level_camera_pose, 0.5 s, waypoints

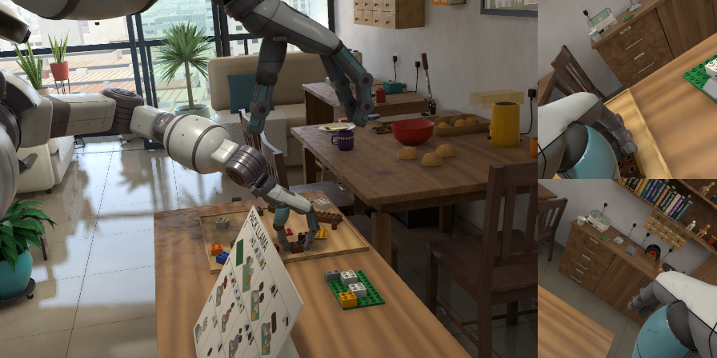R 39 175 827, 0 100 0, 98 0 21, 119, tips 21 -14 152, 30 130 154, 6 130 155. L 26 653 1486, -1 100 -1, -98 -1 -21, 29, tips 21 -31 153, 34 -81 155, 9 -81 155. Base. Camera 684, -2 30 95, 100 7 0
R510544457500600500598500521119t500500500i500500500m500500500 L506663621499600499402499479029t500500500i500500500m500500500 B500500500

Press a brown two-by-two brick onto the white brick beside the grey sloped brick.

L506663621499600499402499479011t503472492i498512496m499512495
